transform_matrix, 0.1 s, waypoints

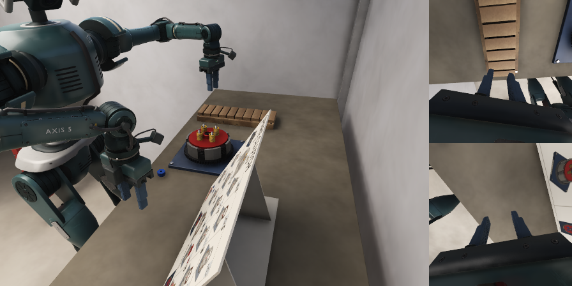R 390 -240 85, -1 0 -100, 96 -28 -1, 46. L 395 394 137, 0 0 -100, -31 -95 0, 30. Base. Camera 723 -650 531, -26 81 -52, 96 28 -3
right matrix: 0.283 0.959 -0.008 0.390 0.959 -0.283 0.000 -0.240 -0.003 -0.008 -1.000 0.085; gripper: 0.046
left matrix: 0.952 -0.307 -0.003 0.395 -0.307 -0.952 0.000 0.394 -0.003 0.001 -1.000 0.137; gripper: 0.030
base: 0.000 0.000 0.000

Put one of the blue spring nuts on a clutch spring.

right matrix: 0.036 0.999 -0.011 0.373 0.999 -0.036 -0.004 -0.343 -0.004 -0.010 -1.000 0.069
left matrix: 0.952 -0.307 -0.003 0.395 -0.307 -0.952 0.001 0.393 -0.003 0.000 -1.000 0.137
